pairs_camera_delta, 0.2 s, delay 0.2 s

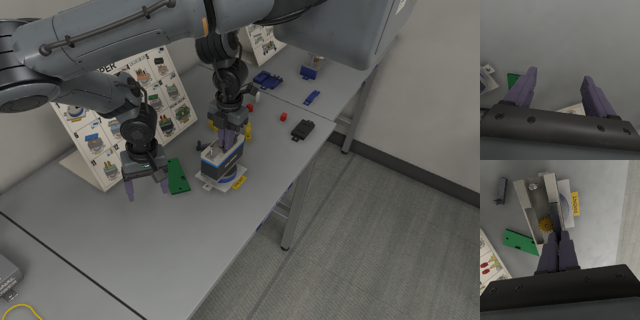R -38 -48 1069, -8 72 69, 84 42 -34, 7. L -226 74 960, -8 72 69, -92 21 -32, 70. Base. Camera 858, 8 -72 -69

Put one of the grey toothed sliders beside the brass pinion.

R: position x=-1 y=+4 z=+4 rotation rx=+0.1 ry=+0.1 rz=+0.3 grip=-7 | L: position x=+0 y=+0 z=+0 | base forward=+0 left=+0 turn_left=+0.0
